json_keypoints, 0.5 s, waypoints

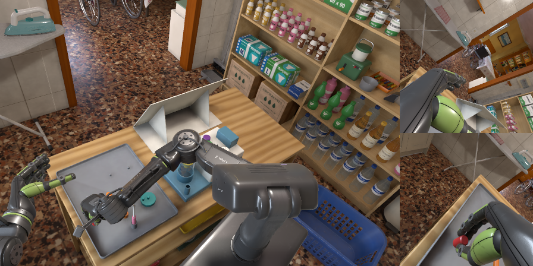R 487 97 78, 3 0 -100, 100 -3 3, 11, tips 15 30 124, 24 56 126, 6 57 125, -10 40 59, -21 40 53. L 483 163 432, 7 -100 0, -97 -7 25, 96, tips 15 12 123, 21 -106 124, 4 -106 125, -13 -107 122, -28 -104 102. Base. Camera -7 330 1060, 38 -60 -71, -75 -65 15
{"right": {"points": [484.1, 96.9, 197.9, 471.8, 97.2, 77.5, 502.9, 96.2, 78.4], "thumb": [14.8, 30.3, 124.3], "index": [23.7, 55.6, 125.8], "middle": [5.9, 57.1, 125.2], "ring": [-9.6, 40.4, 58.8], "little": [-21.2, 39.8, 53.3]}, "left": {"points": [473.9, 282.8, 432.5, 426.7, 159.0, 446.8, 538.7, 167.2, 417.9], "thumb": [15.1, 12.0, 123.1], "index": [21.1, -105.6, 124.2], "middle": [4.0, -106.2, 125.3], "ring": [-12.6, -106.9, 121.5], "little": [-28.1, -104.4, 102.2]}, "base": [0.0, 0.0, 0.000]}

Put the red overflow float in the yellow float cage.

{"right": {"points": [484.0, 96.7, 204.1, 477.1, 96.7, 83.9, 497.0, 96.0, 84.4], "thumb": [16.8, 40.3, 121.3], "index": [22.7, 49.6, 123.8], "middle": [5.9, 51.6, 123.2], "ring": [-10.6, 42.1, 56.6], "little": [-21.4, 41.6, 51.0]}, "left": {"points": [474.2, 282.8, 432.4, 427.0, 159.0, 446.6, 539.0, 167.3, 417.7]}}
